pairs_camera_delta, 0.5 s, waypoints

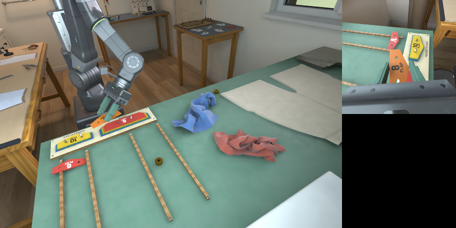R -252 4 691, -50 86 2, -68 -41 61, 48. Base. Camera 1302, -8 -79 -61

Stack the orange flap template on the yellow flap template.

position x=-124 y=+39 z=+8 rotation rx=+0.9 ry=+11.3 rz=+9.2 grip=-8 | base forward=+0 left=+0 turn_left=+0.0
